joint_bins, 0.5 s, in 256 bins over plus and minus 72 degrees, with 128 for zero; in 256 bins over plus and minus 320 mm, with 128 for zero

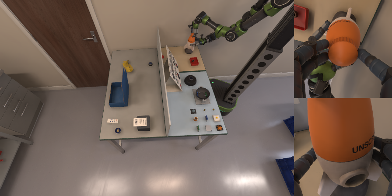R joints -17 6 51 113 -41 -28, 603 -4 933, 94 23 -26, 23 -97 0, 79, tips 0 -46 145, 12 49 146, -12 50 146. L joints -20 21 79 19 -65 149, 611 -4 1035, -1 1 -100, 67 -75 -1, 44, tips 0 31 145, 12 -30 146, -12 -30 146. Torso joints 836. Base. Camera 351 1461 2003, 29 -44 -85, -88 -47 -5

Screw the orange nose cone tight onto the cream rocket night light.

128 128 128 128 128 128 130 128 128 128 128 128 128 128 128 128 128 128 128 128 128 129 83 128 127 128 128 129 128 128 129 128 128 128 128 128
